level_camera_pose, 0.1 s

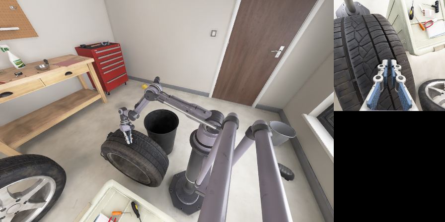R -286 719 499, 12 88 -45, -65 -27 -70, 7. Camera 1396, 0 64 76, 100 0 0
R429680375512588455435473430007

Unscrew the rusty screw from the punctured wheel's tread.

R428680375511589455434472430000
